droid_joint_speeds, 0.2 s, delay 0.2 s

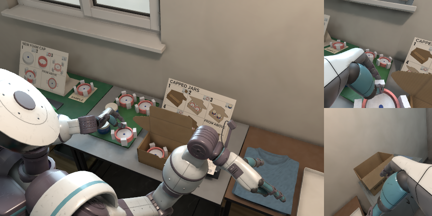R joints 48 -4 20 135 115 100 -107, 513 -535 531, 65 -50 -58, -61 -79 0, 83, tips 21 -14 152, 22 125 154, 8 54 93. L joints 18 55 -29 126 2 -66 118, 619 292 188, 53 -39 -75, -63 -78 -4, 3, tips 21 -40 153, 24 -72 155, 9 -54 84. Torso joints 542. Base. Camera -129 -640 1376, 56 48 -68, 63 -77 -2

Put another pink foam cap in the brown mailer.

[-0.01, 0.00, 0.00, -0.01, 0.00, 0.00, 0.01, 0.30, 0.000, 0.000, 0.000, 0.000, 0.000, 0.000, 0.000, 0.000, 0.000, 0.35, -0.57, -0.31, -0.04, -0.30, -0.59, -0.14, 1.00, 0.000, 0.000, 0.000, 0.000, 0.000, 0.000, 0.000, 0.000, 0.000, 0.001, 0.000, 0.000, 0.00]
